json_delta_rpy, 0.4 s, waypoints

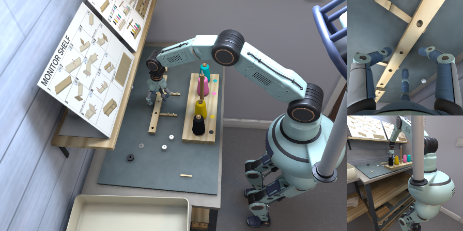R 604 -208 925, 13 -1 -99, 99 -8 13, 66, tips 0 -41 147, 35 21 147, -36 21 146. Base. Camera 374 771 2053, 10 -61 -79, -100 -6 -8

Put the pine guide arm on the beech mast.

{"arm": {"position": {"x": 0.6, "y": -0.5, "z": -29.0}, "thumb": {"thumb_x": 0.0, "thumb_y": 0.0, "thumb_z": 0.1}, "index": {"index_x": 0.0, "index_y": -0.1, "index_z": 0.1}, "middle": {"middle_x": 0.1, "middle_y": 0.0, "middle_z": 0.0}}, "base": {"forward": 0.0, "left": -0.1, "turn_left": 0.0}}
